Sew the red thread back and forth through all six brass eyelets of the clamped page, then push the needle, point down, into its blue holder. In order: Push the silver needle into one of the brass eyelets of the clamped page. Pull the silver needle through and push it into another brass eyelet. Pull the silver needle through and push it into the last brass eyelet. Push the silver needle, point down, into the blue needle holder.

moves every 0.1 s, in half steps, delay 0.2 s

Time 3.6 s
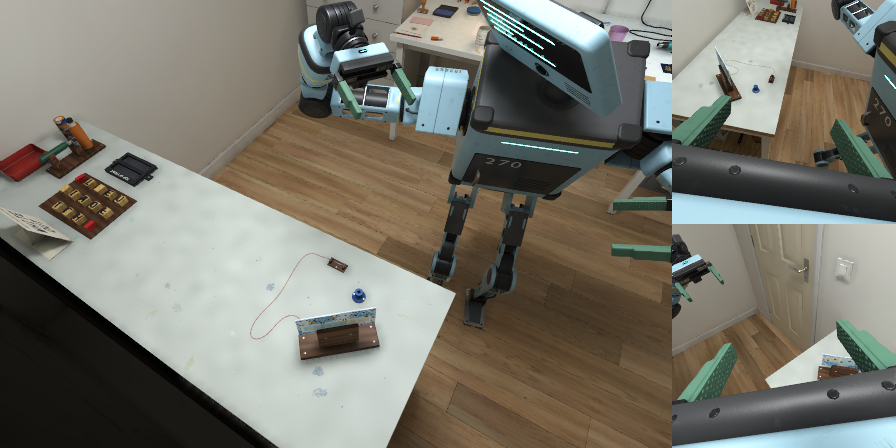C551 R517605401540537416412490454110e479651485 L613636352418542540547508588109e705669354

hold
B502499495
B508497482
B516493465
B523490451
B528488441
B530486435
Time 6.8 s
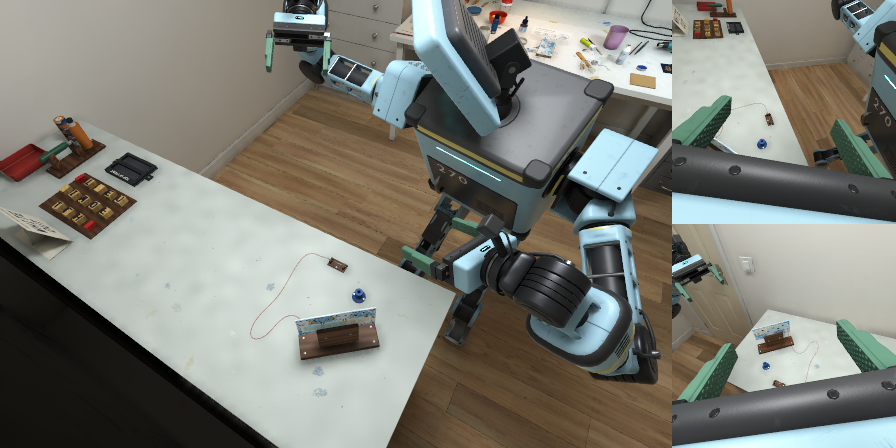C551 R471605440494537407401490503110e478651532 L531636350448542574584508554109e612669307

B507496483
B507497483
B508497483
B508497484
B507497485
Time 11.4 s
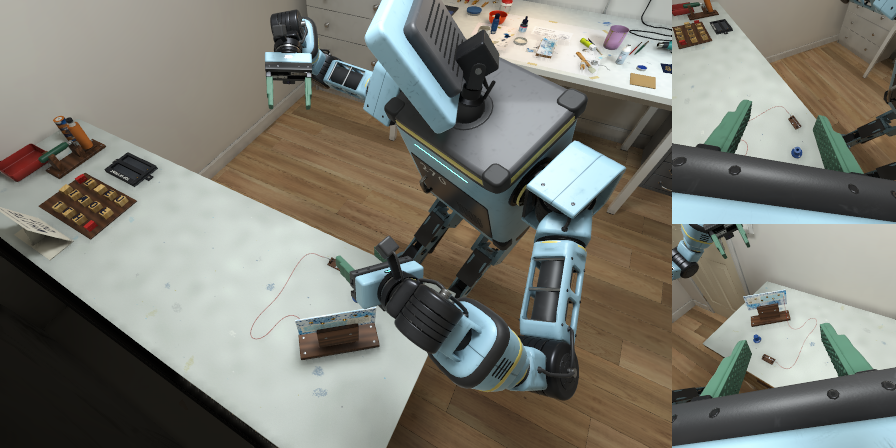C551 R465636441507547412402488486071e480664541 L500651346460548578591520535062e581675304

R504570467508478503500e501450507 L482536467490502507500
R501550476507484501500e496462501 L486526475493502504500
R501542482506488500500e483510483 L490522479494502503500
R500542480504488501492 L489522480494502503490
R499558473507484501500 L483526472492502506500
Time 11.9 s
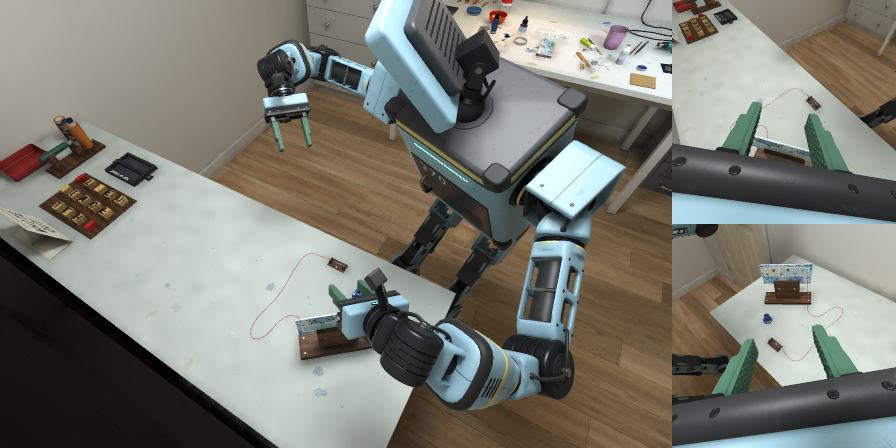C551 R466655431524554419407488465061e478659540 L495661337459551575591529530048e580676305

R501576465510476501491 L480536460490502507490
R503590458510472501500 L477546455489504508500
R501592456511472503492 L475548455489504508490
R501592459511472503500 L473546459489504508500
R503590460511472503500 L475548463487504507500
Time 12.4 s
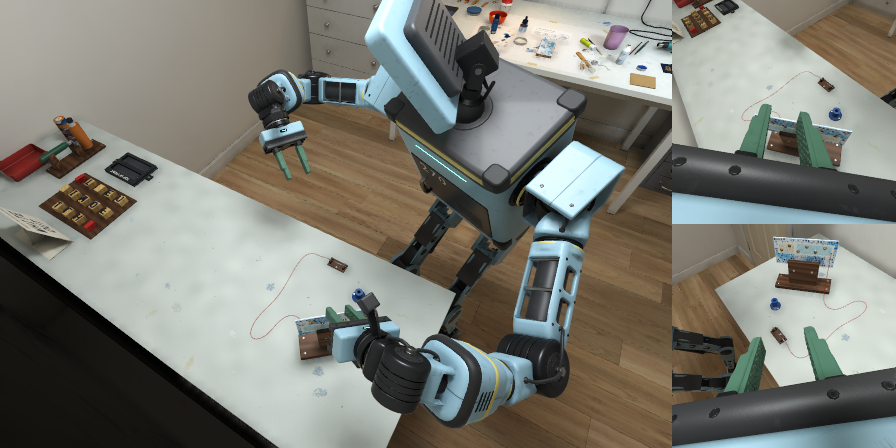C551 R467675422539560430417491445038e469677523 L489671328458555572590537524022e578677306

R503590460510474501500 L473552473486504508500
R506590460510474501500 L472556483487504510500
R513592462511472503500 L472556500489502508500
R517592463510472504500 L475550517490502507500
R526584469508478503500 L479540527492502506500
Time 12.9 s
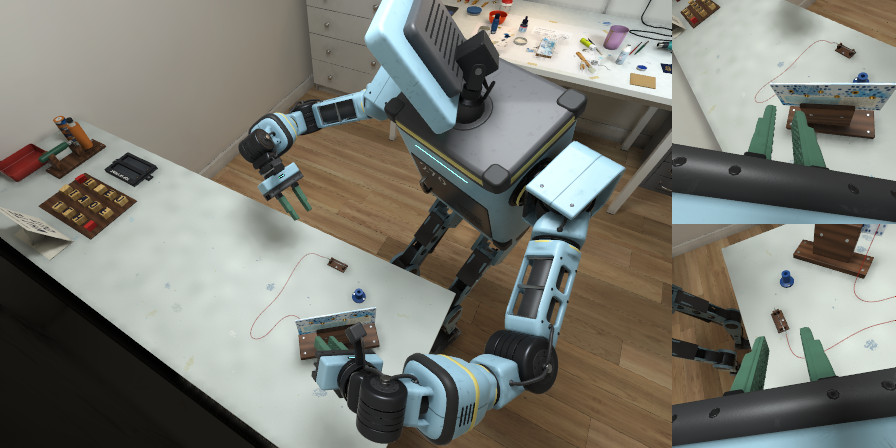C551 R468701411554567450435496424036e466689504 L482685320456560567587546515018e574679309

R534574475507486501500 L484530527
R534556483504492501500 L490520524
R528536489 L493514518
R516520493 L496508510
R506508497
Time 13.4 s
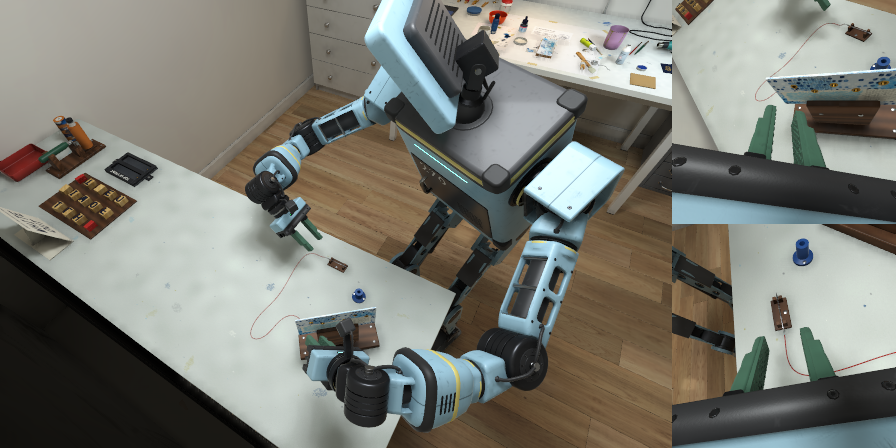C551 R476720404560571463448501415036e468697496 L477694327455561565586550512018e573683311

L500500500
hold
R500498500500500500486
R501510501
R504528499500498500500
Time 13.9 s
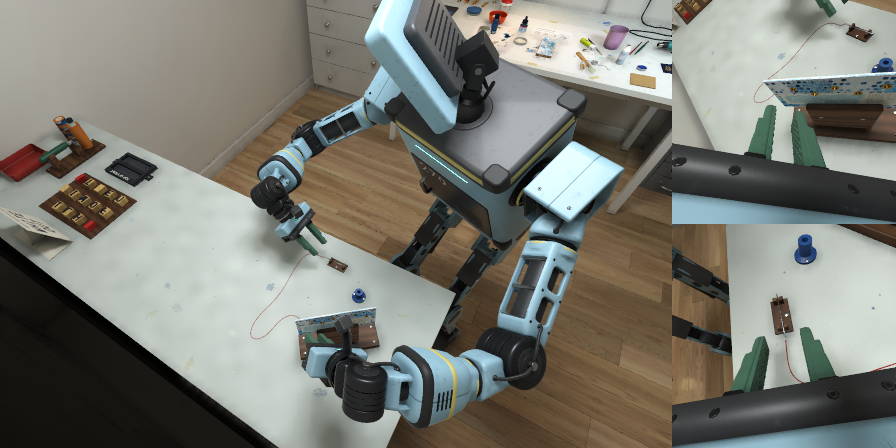C551 R477722404560571463447500415029e468697496 L477695328455561565586550512018e573684311

R510540496
R518542490500498500500
R521536490
R517524492
R508514494
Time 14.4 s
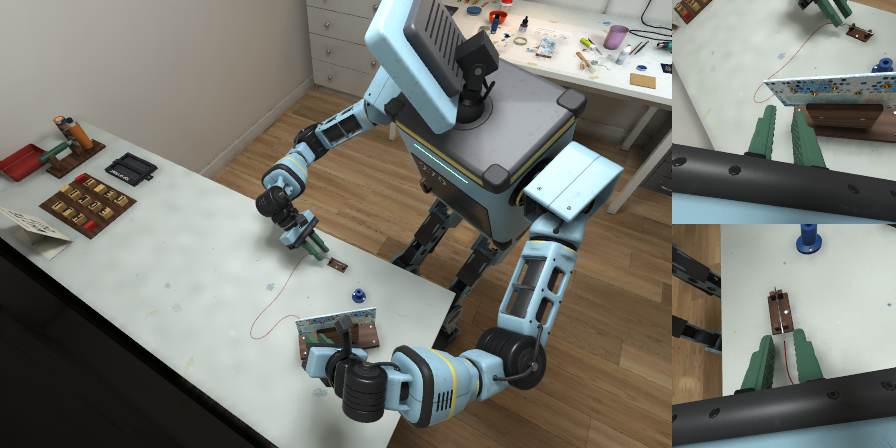C551 R481731402561571464449500414022e471701495 L477695328455561565586550512018e573684311

hold
hold
R500500500499500499478
hold
hold
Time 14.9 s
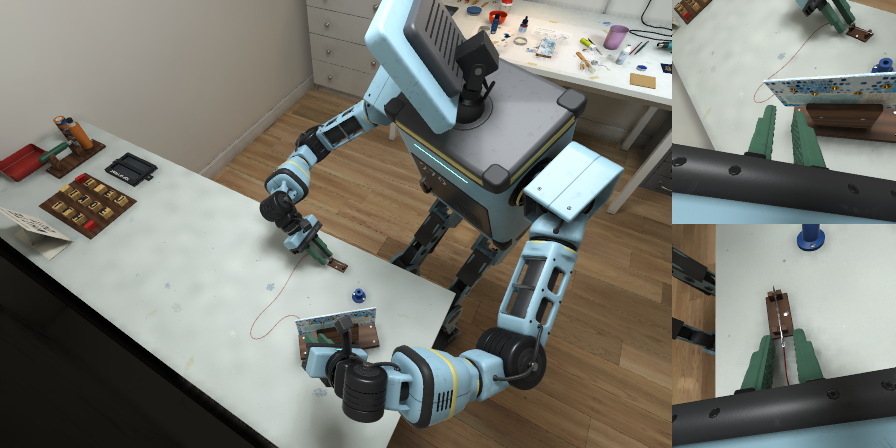C551 R482733401561571464449500414012e471702494 L477695328455561565586550512018e573683311

R500498500
hold
hold
R499480499 L499504504
R499460496501504501500 L497508508
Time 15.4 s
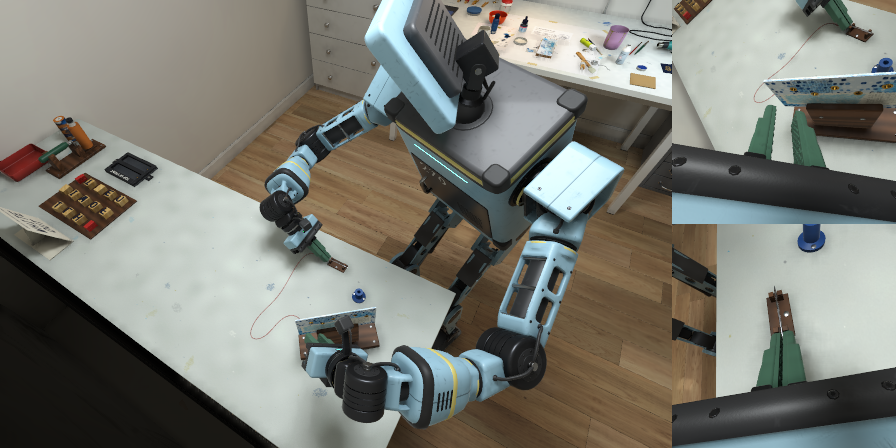C551 R482733401561570464449500414001e471702494 L477695328455561565586550512018e573683311

R496450487501516501500 L497510511
R493446482500528500500 L497510511
R489444475500532500500 L497512514
R486446469500534500500 L496514516
R483448463499534499500 L494514514
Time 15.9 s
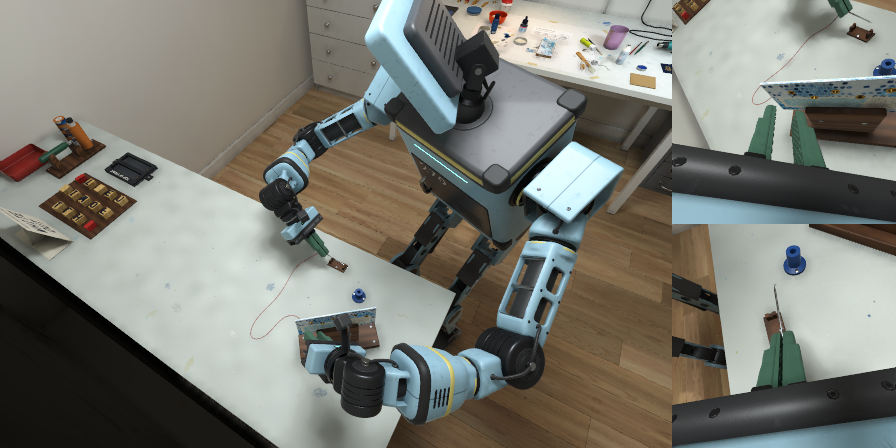C551 R480720397553571454434500425001e469698495 L476697331455561565586550512018e573685312

R480450460499534499500 L496510513
R480456455500534500500 L497508511
R480464449500534500500 L497508511
R482472445500534500500 L497508508
R483476441500536500500 L497506506
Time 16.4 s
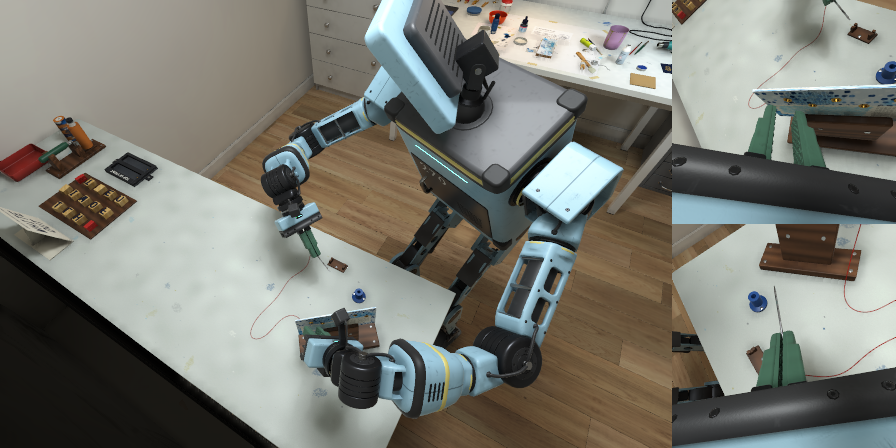C551 R475707386536571439414500450001e466696490 L475700334455561565586550512018e573687313

R485482439500536500500
R486486438500534500500
R489488438500530500500
R494490441499526501500
R501494451499516501500
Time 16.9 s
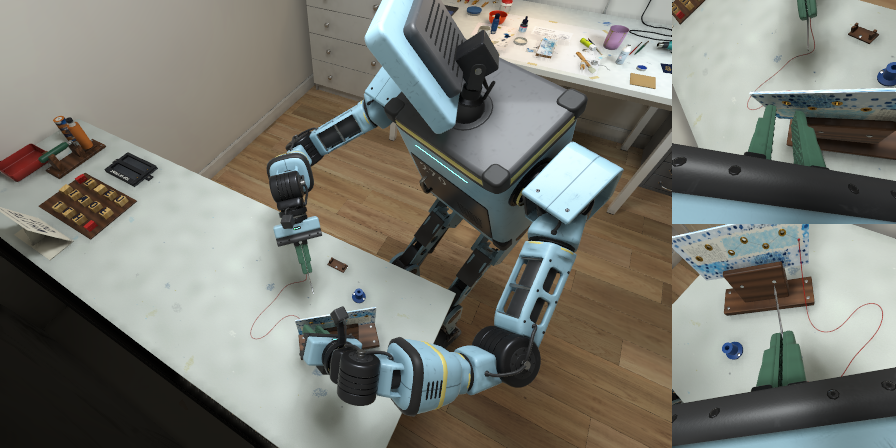C551 R471702369515571431402501479001e465695477 L475701335455561565586550512018e573688314

R506496463
R504498482
hold
hold
hold
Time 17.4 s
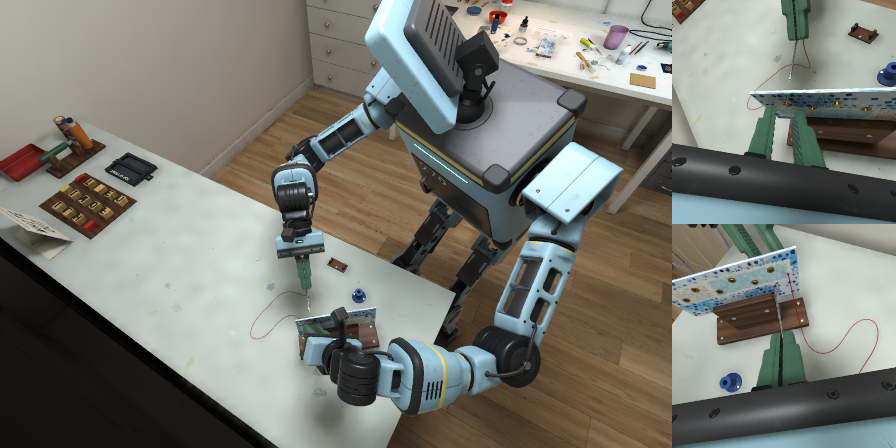C551 R471701360510570430401500486001e466695469 L475701335455561565586550512018e573688313

hold
hold
hold
hold
R501498487
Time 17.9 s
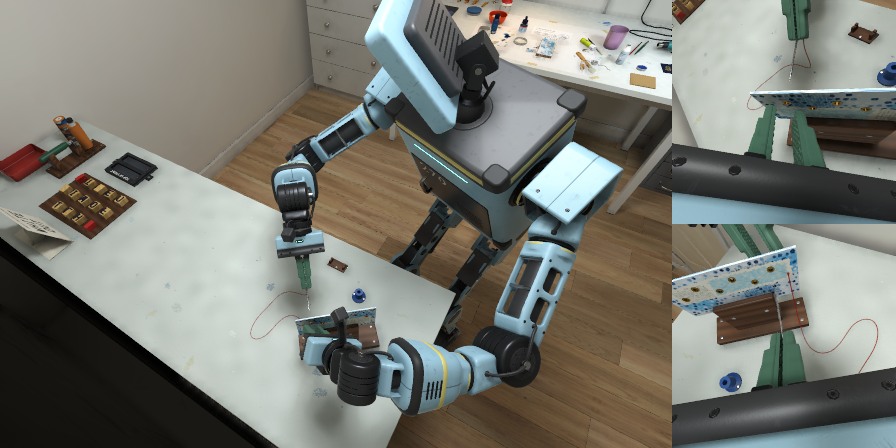C551 R471701361510570430401500486001e466695469 L475701335455561565586550512018e573688313

R503498475501498501500 L500500503497500500500
R506500472 L499500504
R504500473 L500500503500500500500
R504500473 L500500503
R506500472
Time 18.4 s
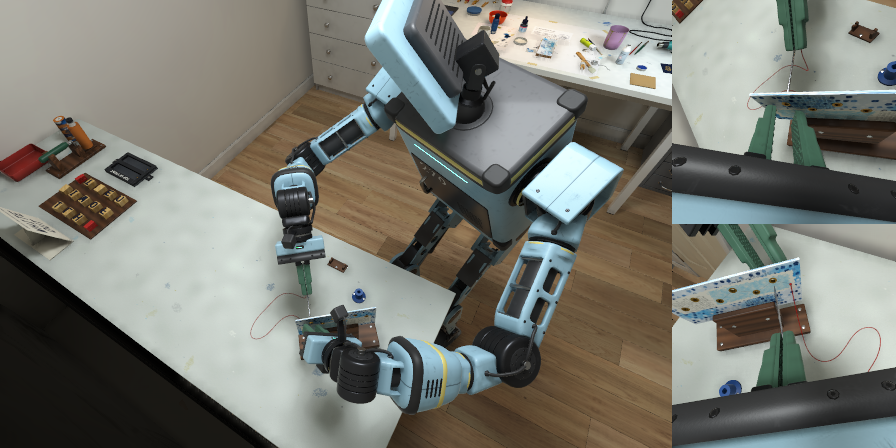C551 R472701355510571430401499485001e467694463 L475701336455562565586550512018e573688313

R506500469
R504498467
R504498473
R503500483
R501500490
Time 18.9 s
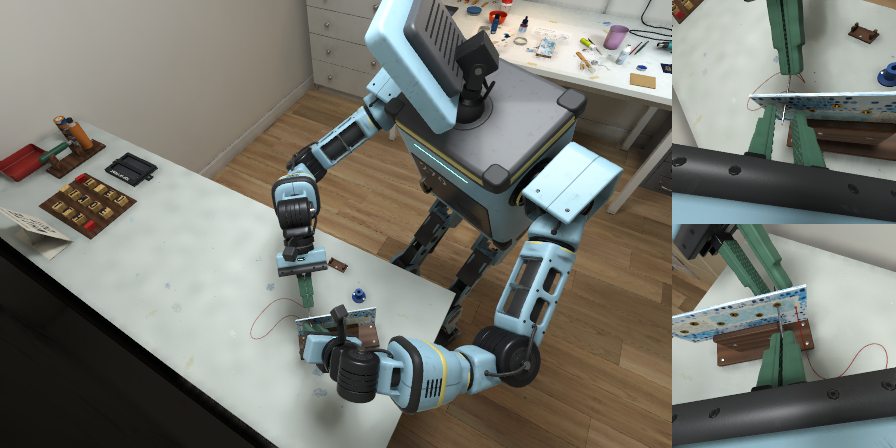C551 R473701347510571430401499485001e468692456 L475701336455562565586550512018e573688314

R500500497
hold
hold
hold
hold
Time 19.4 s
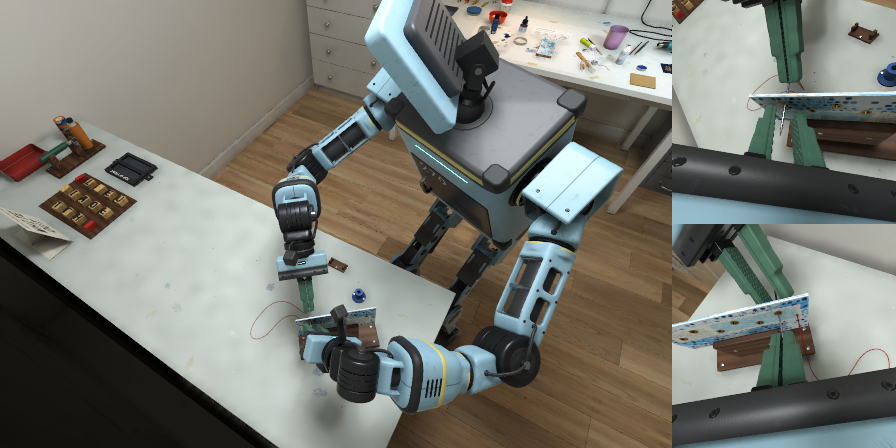C551 R473701346510571430401499485001e468692455 L475701336455562565586550512018e573688314

L499498499500500500481
hold
hold
hold
R500500500500500500516
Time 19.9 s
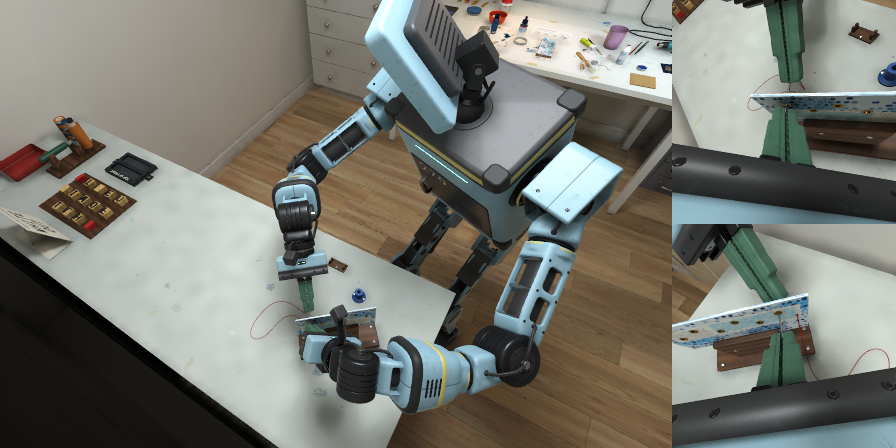C551 R473701346510571430401499485001e468692455 L475701336455562565586550512001e573688314

hold
hold
hold
L500500497
L503500486
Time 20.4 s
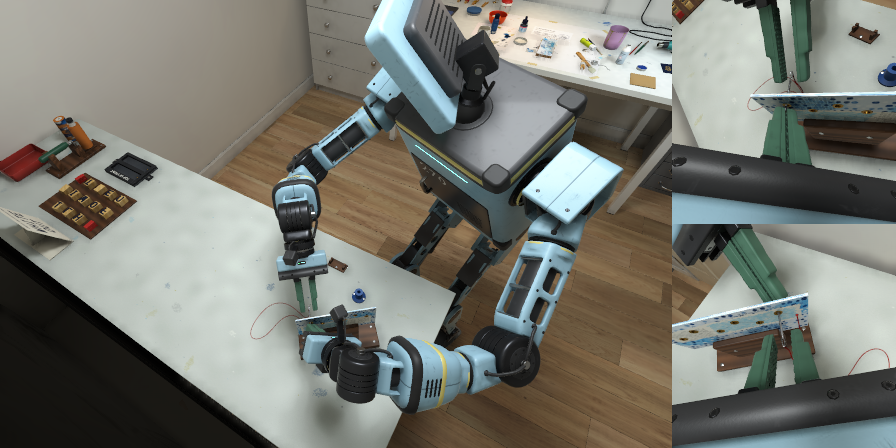C551 R473701346510571430401499486017e468692455 L475701336455562565586550512001e573688314

R503500500 L504500470
R510504499 L507500453
R518510496 L510500445
R525512492 L521506448
R527512487 L533514459
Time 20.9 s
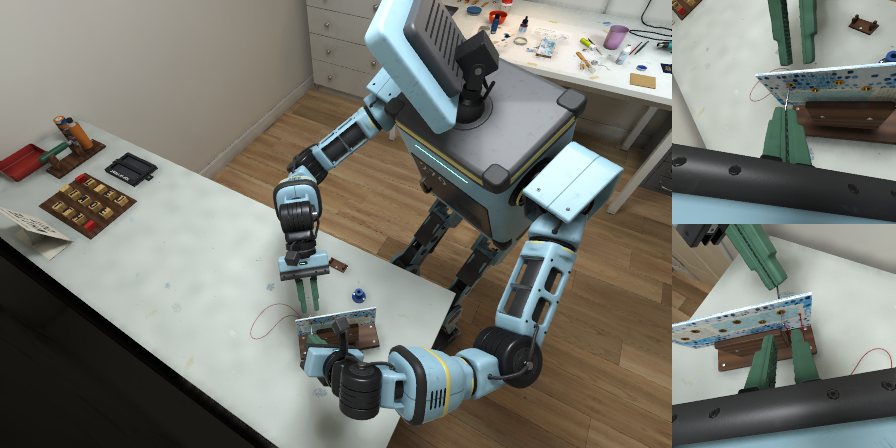C551 R475702345510571430401499485017e469693455 L476701326455562565586550512001e573685312

R521510487 L534516477
R516506490501502499500 L528514494
R507504496 L516508501
R501500499500500500500 L506504500
R500500500
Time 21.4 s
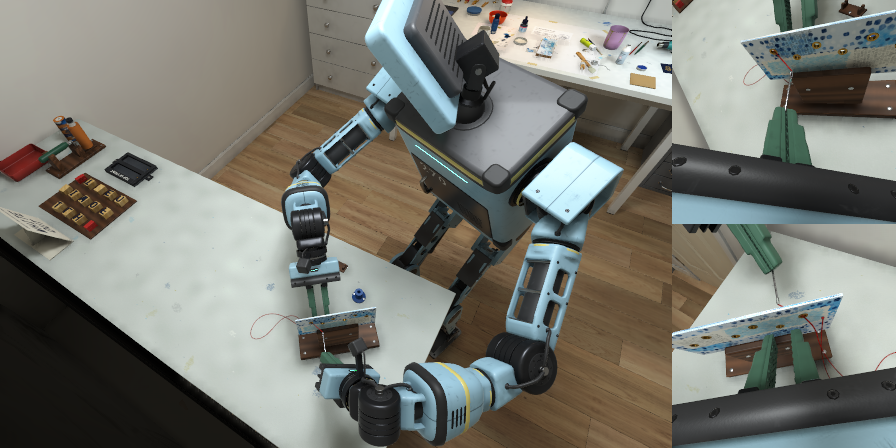C551 R481704343510571430401500486017e471694452 L483704321455562565586550512001e579687310

hold
hold
hold
hold
hold
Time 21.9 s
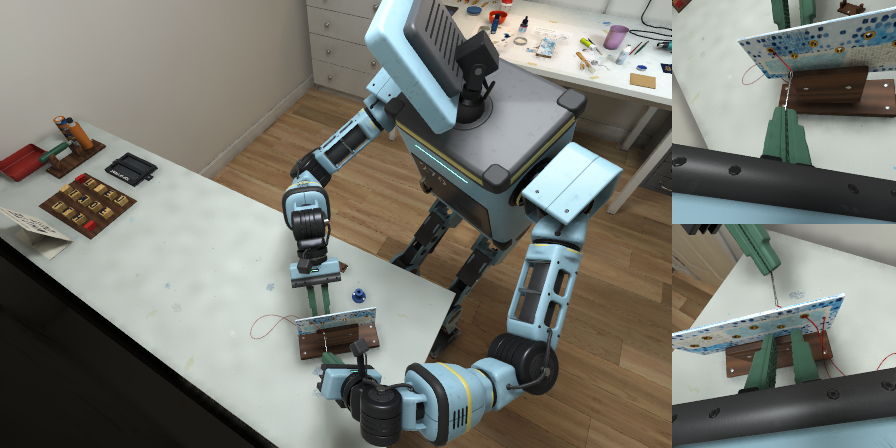C551 R481704343510571430401500486017e471694452 L483704321455562565586550512001e579687310

R500500497 L497500511
L497500523
R501500496 L497500525499500499500
L497500525
R501500499499498501500 L496502530
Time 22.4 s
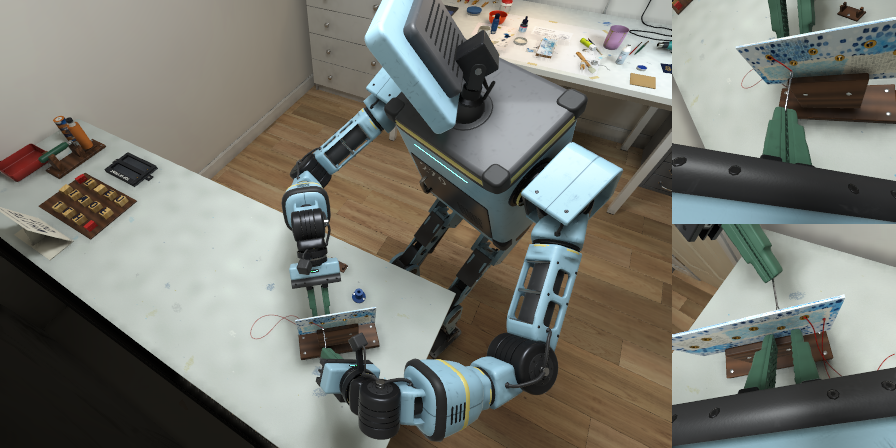C551 R481704342510571430401500486017e471694451 L483704324455562564586550512001e580688310

L496502533
R500500500500500500500 L494500537
L493498538
L494500531
L496500521
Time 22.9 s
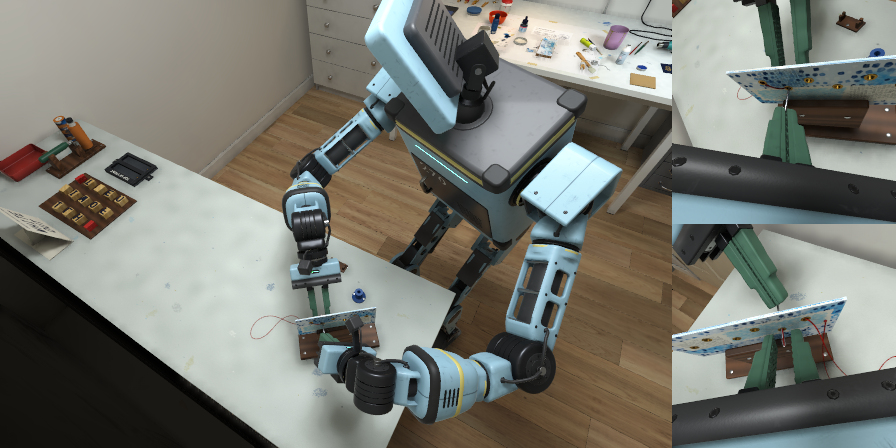C551 R481704342510571430401499485017e471694451 L482704334455562564586550512001e579690311

L497500511
hold
hold
hold
hold
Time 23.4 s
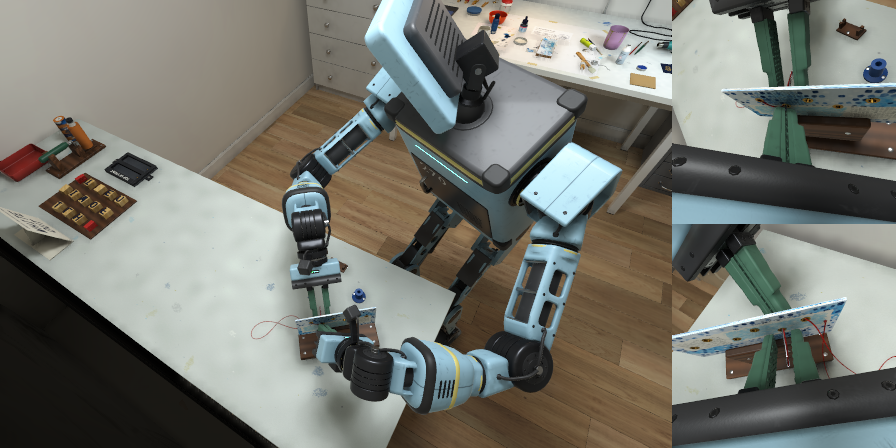C551 R481704342510571430401499485017e471694451 L481704337455562564586550512001e579691312

hold
hold
R497500500500500500483
hold
hold
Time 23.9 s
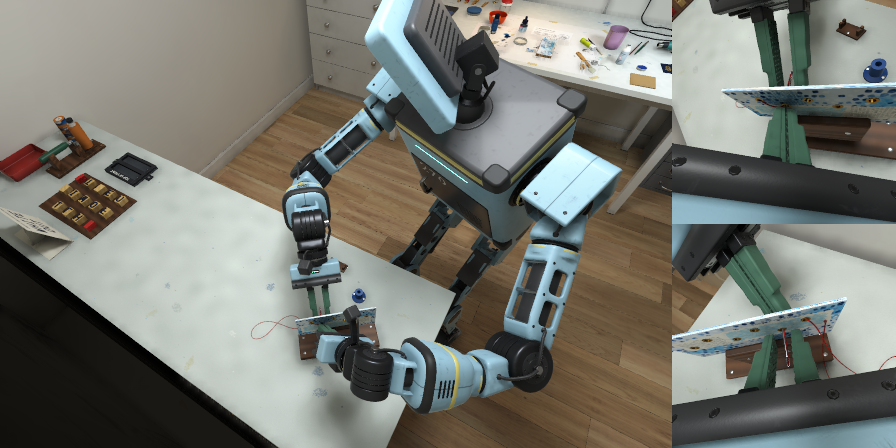C551 R481704342510571430401499485013e471694451 L481704337455562564586550512001e579691312

hold
L501500501500500500517
hold
hold
hold
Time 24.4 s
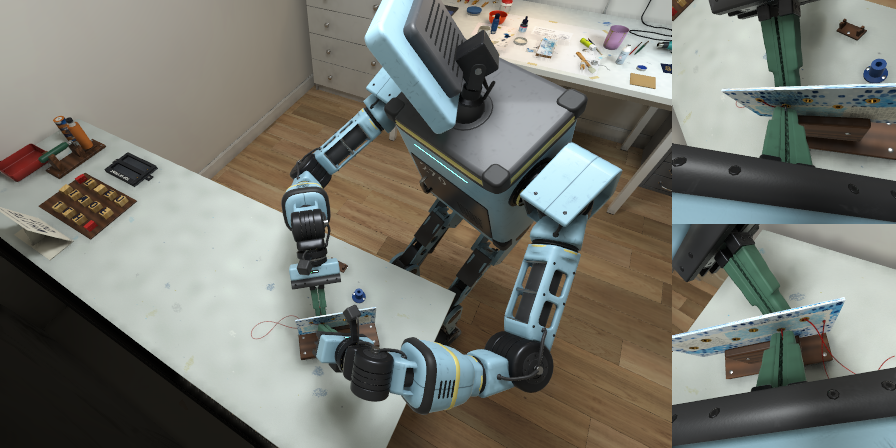C551 R480704342510571430401499485002e471694451 L481704337455562564586550512016e579691312

R500500503
R499500513
R496500527 L501500499
R493500541 L508496497
R494500551 L517492497
R508494548 L523488500
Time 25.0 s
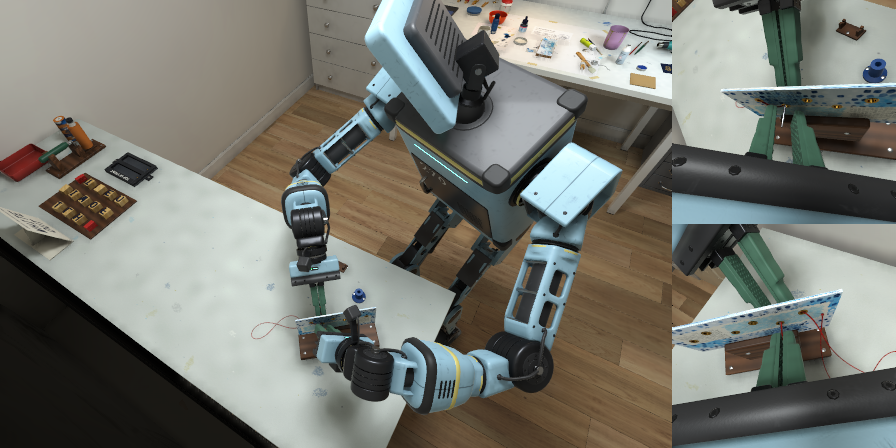C551 R480704346510571430401499485002e470695456 L481704337455562564586550512017e580691312

R524486538 L524488501
R528484523 L520488503
R523488511 L514492503
R513494504 L508498503
hold
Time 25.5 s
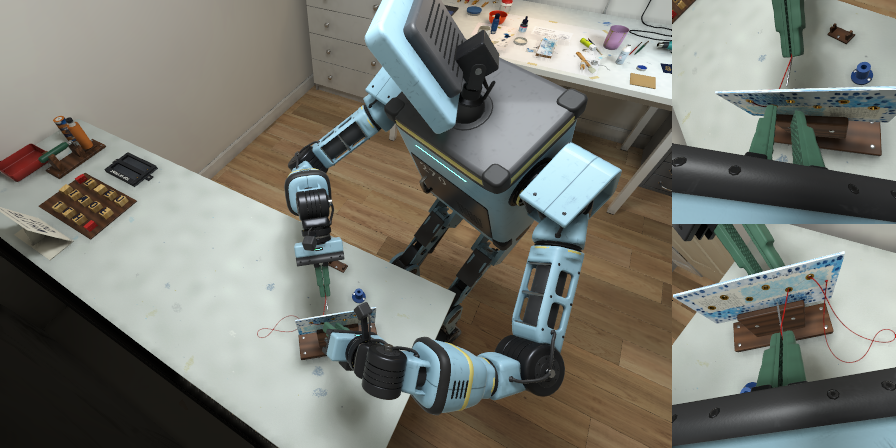C551 R484701356510571430401499485002e468696463 L487701337455562564586550512017e585691310

R501500499 L500500500
hold
hold
hold
R501500490 L499500501
R503500480 L497500503
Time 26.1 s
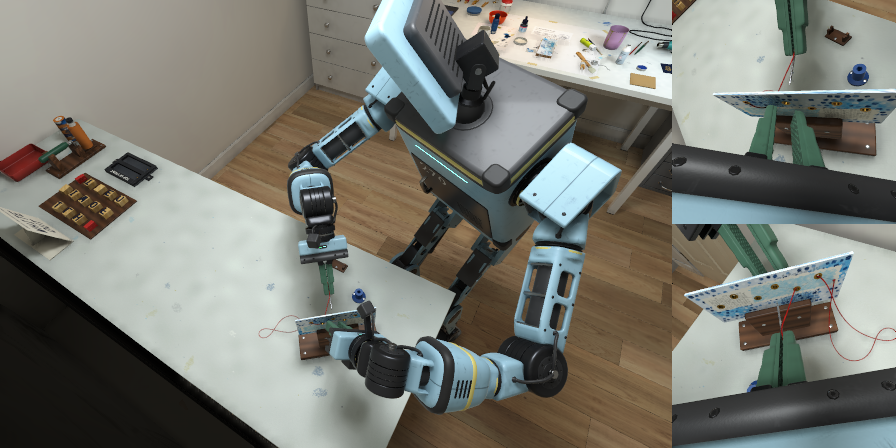C551 R485701356510571430401499485002e468696462 L488701337455562564586550512017e585691310

R503500477
R501500479 L500498503
R503498477 L500498503
R504500473
R506500469
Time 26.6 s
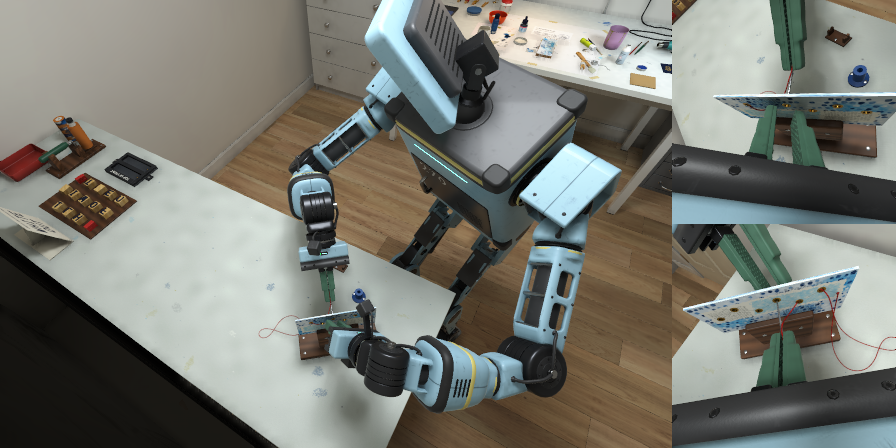C551 R486701350510571430401499485002e470695457 L487701338455562564586550512017e585691310

R504500467
R504498473
R503500483
R503500492
hold
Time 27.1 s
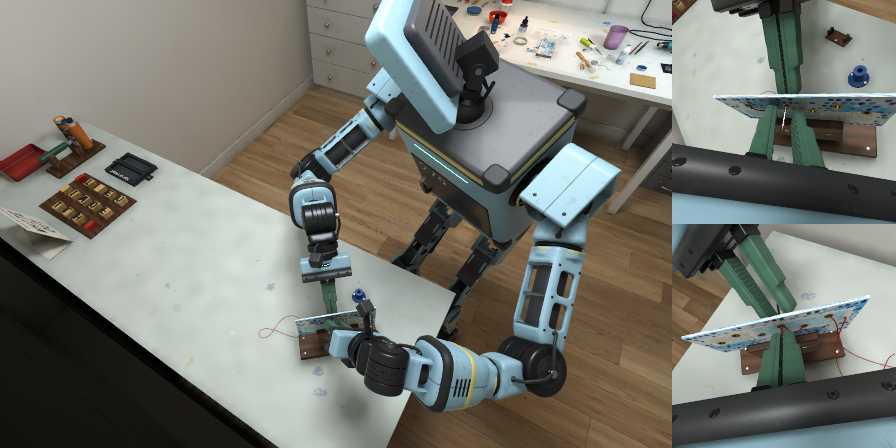C551 R487701343510571430401499485002e471694450 L487701338455562564586550512017e585691310

hold
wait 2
L500502500501502501482
hold
L500500500500500500500
hold
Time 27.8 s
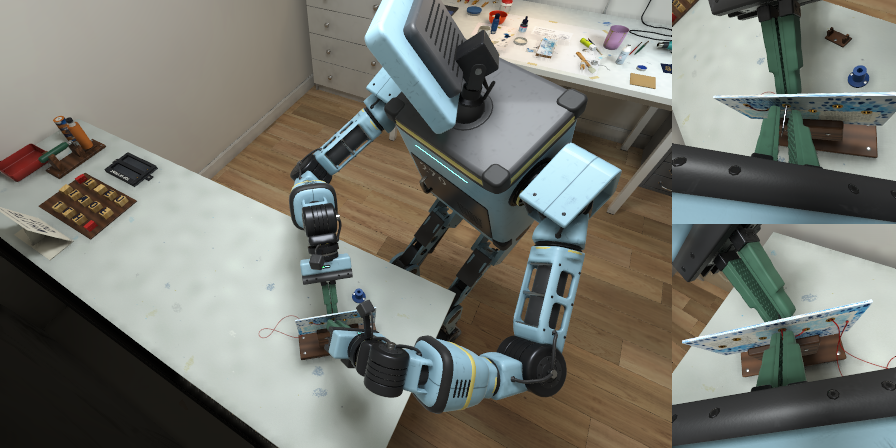C551 R487701343510571430401499485002e471694450 L487701338456562565586550511001e585691310

R500502500501500499516
hold
R500500500500500500500
hold
L501500499
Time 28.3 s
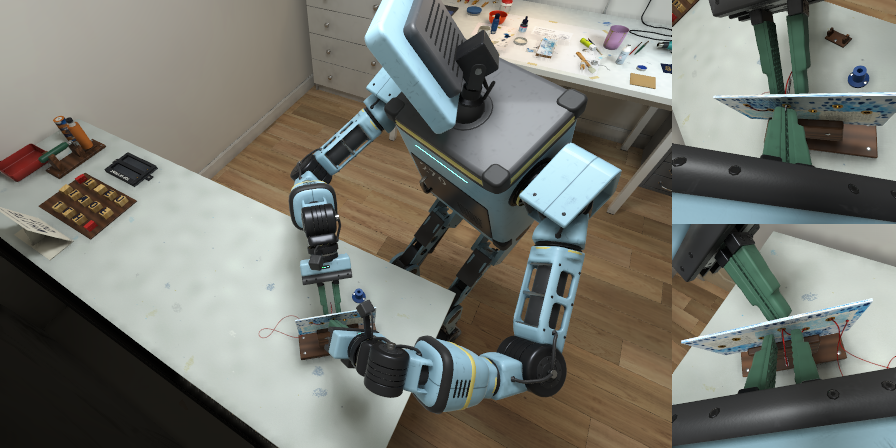C551 R487701343510571430401500485018e472694450 L487701338455562565586550512001e585691310

L504500484
L506500469
R507504504 L507500453
R514508509 L509500443
R520514509 L520506446
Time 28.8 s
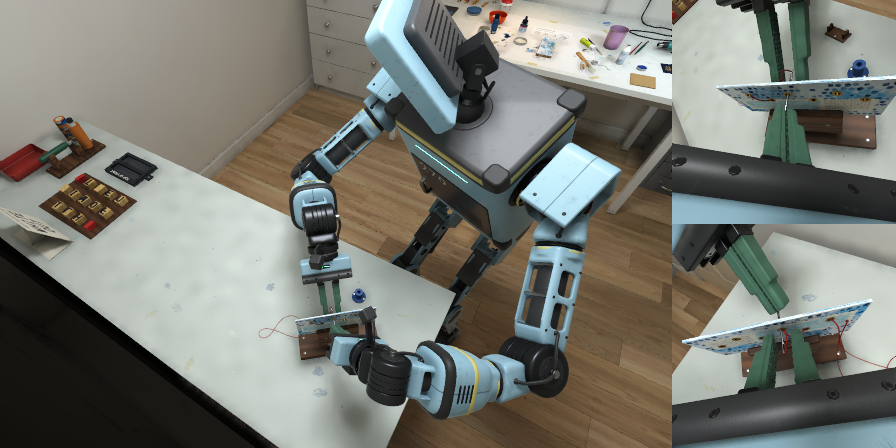C551 R488701343510571430401500485018e472694451 L488701332456562565586550511001e585690309

R523514506 L531512460
R520510503 L534518477
R517506500 L528516492
L517510500
L504502501
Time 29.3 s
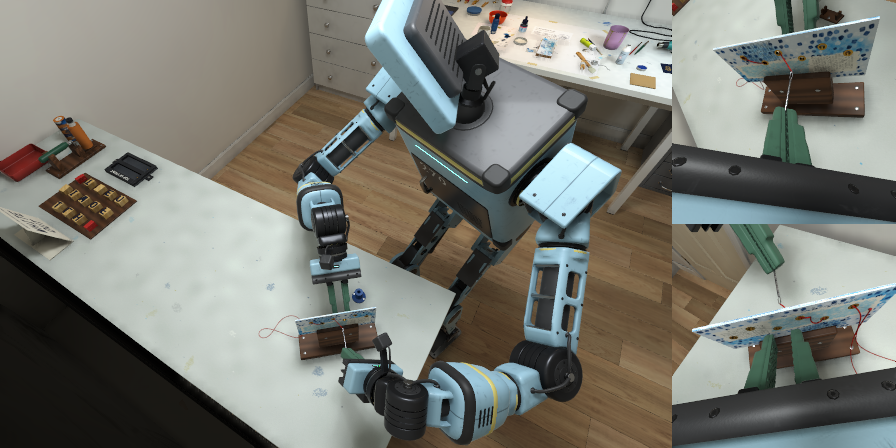C551 R493704344510571430401500486018e473697451 L495704322455562565586550512001e592690307

hold
hold
R501500499 L499500513
L497502523
R500502497 L496502527
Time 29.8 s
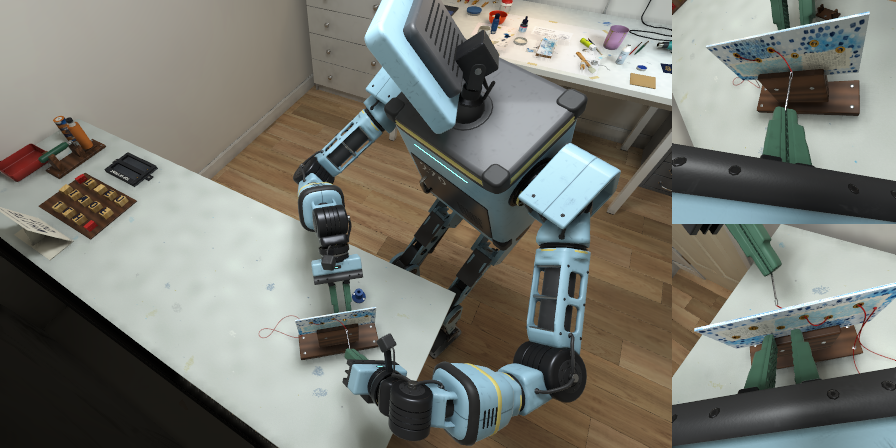C551 R493704344510571430401500485018e473697451 L496704324455562565586550512001e593690307

R500502497 L494500525
L494500528
L496500533
L494500537
L493500538
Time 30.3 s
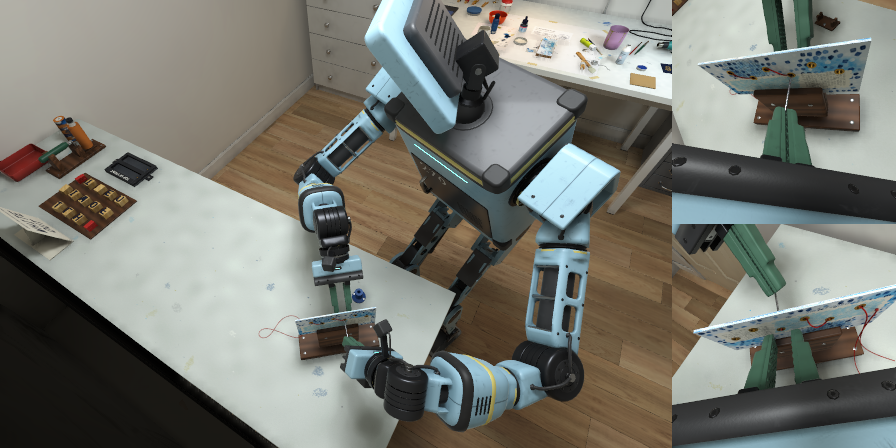C551 R493704344510571430401500485018e473697451 L495704331455562565586550512001e592692308

L494500531
L497500523
hold
hold
hold
